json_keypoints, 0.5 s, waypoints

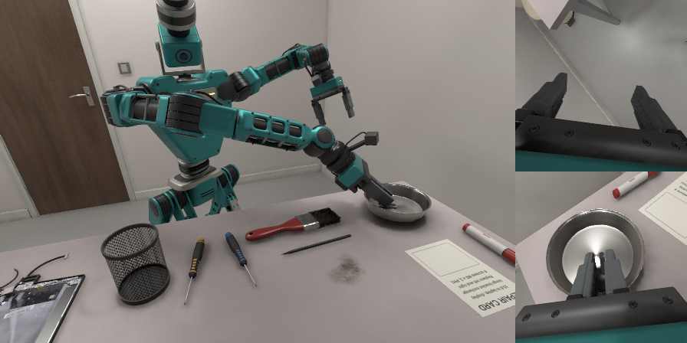R 684 80 42, 68 34 -64, 45 -90 0, 16. L 437 300 159, 36 3 -93, -93 -8 -36, 93. Camera 846 -504 369, -64 65 -41, 73 68 -7
{"right": {"points": [602.1, 39.2, 118.9, 676.2, 96.2, 41.6, 692.2, 64.1, 41.6]}, "left": {"points": [393.4, 296.5, 271.0, 384.0, 295.4, 138.6, 489.3, 304.7, 179.6]}}

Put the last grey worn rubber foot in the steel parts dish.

{"right": {"points": [562.9, 19.0, 191.9, 628.1, 93.9, 114.6, 661.9, 26.0, 114.5]}, "left": {"points": [393.2, 296.5, 271.0, 383.9, 295.4, 138.6, 489.2, 304.6, 179.7]}}
